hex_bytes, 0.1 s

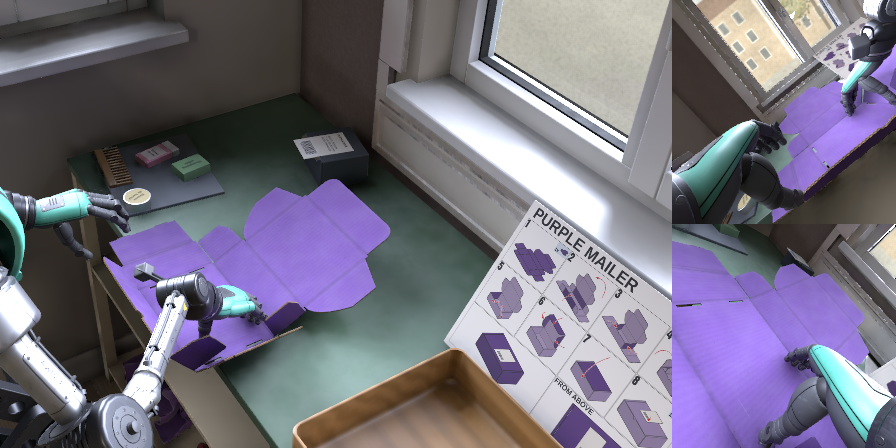R -143 1126 1095, 2 100 2, 54 -3 84, 96, tips 15 -12 123, 21 106 124, 4 107 125, -12 107 122, -28 105 102. L -368 1032 1229, 51 83 20, -77 55 -32, 70, tips 15 -4 125, 21 -89 126, 4 -89 125, -12 -90 122, -27 -92 108. Base. Camera 1141, 3 62 78, 100 -5 0

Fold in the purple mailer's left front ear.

8008008008008008001568008008008008008007FF7EB7F580080080080080080080080080080080080043A800800800800800800800800800800800800800800800800800800
